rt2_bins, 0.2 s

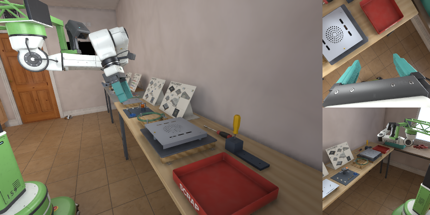R 781 -209 344, 32 -13 -94, -6 -99 12, 94. Base. Camera 895 -830 479, 4 96 -29, 100 -5 -5

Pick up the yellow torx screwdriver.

0 157 156 147 126 115 134 0 128 128 128
